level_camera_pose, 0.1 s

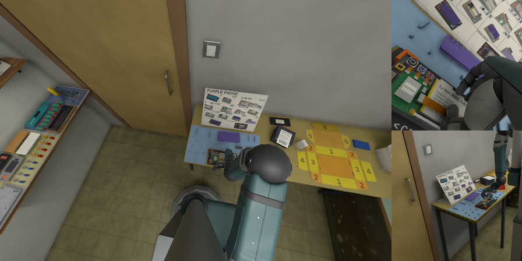R 202 884 197, 2 100 7, 28 -8 96, 11, tips 17 29 106, 18 65 108, 6 43 74. Base. Head 100 66. Camera 908, 0 91 41, 100 0 0
R551721299502600507528492596011t500500500i500500500m500500500 B500500500 E500500

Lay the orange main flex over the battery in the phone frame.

R550721298502600507528493596010i500499500 E499500
